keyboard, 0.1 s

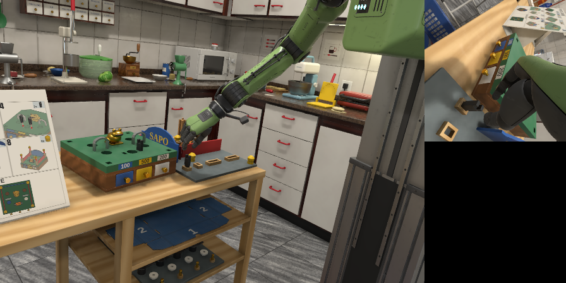R -36 329 1049, -31 88 35, -71 3 -70, 14, tips 15 26 125, 15 67 125, 6 44 75, -10 40 66. Base. Camera 1225, 3 28 96, 99 -12 0

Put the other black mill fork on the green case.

> f2 s1 x1
